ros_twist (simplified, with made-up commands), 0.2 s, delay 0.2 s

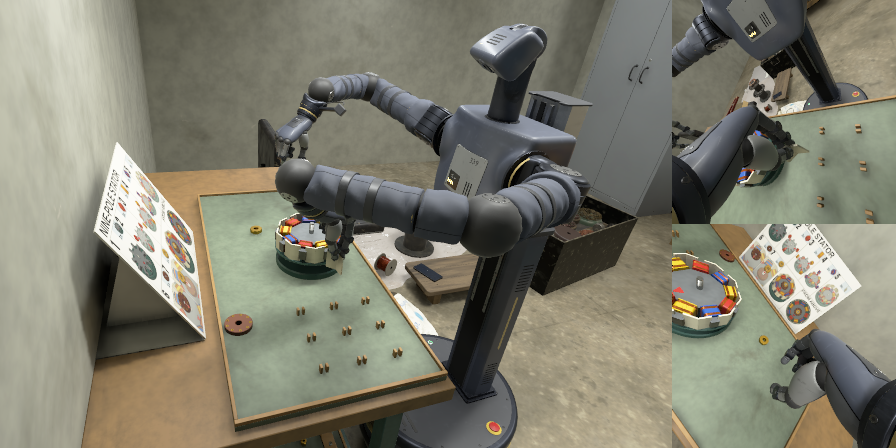R 481 -289 175, 0 0 -100, 92 39 0, 20, tips 15 22 124, 15 72 126, 6 44 74, -10 40 66, -21 39 59. L 498 130 149, -4 -3 -100, 86 50 -5, 0, tips 15 -42 124, 23 -53 126, 6 -54 125, -10 -43 56, -22 -42 51. Base. Camera 795 808 628, -34 -81 -48, -93 34 9

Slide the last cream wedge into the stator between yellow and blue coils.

right_twist: {linear: {x: 0.000, y: 0.000, z: 0.000}, angular: {x: 0.00, y: 0.00, z: 0.00}}
right_gripper: {position: 0.020}
right_thumb: {thumb_x: 0.000, thumb_y: 0.000, thumb_z: 0.000}
right_index: {index_x: 0.000, index_y: 0.000, index_z: 0.000}
right_middle: {middle_x: 0.000, middle_y: 0.000, middle_z: 0.000}
right_ring: {ring_x: 0.000, ring_y: 0.000, ring_z: 0.000}
right_little: {little_x: 0.000, little_y: 0.000, little_z: 0.000}
left_twist: {linear: {x: -0.050, y: -0.113, z: -0.001}, angular: {x: 0.01, y: 0.06, z: -1.69}}
left_gripper: {position: 0.000}
left_thumb: {thumb_x: 0.000, thumb_y: 0.000, thumb_z: 0.000}
left_index: {index_x: 0.000, index_y: 0.000, index_z: 0.000}
left_middle: {middle_x: 0.000, middle_y: 0.000, middle_z: 0.000}
left_ring: {ring_x: 0.000, ring_y: 0.000, ring_z: 0.000}
left_little: {little_x: 0.000, little_y: 0.000, little_z: 0.000}
cmd_vel: {linear: {x: 0.000, y: 0.000}, angular: {z: 0.00}}
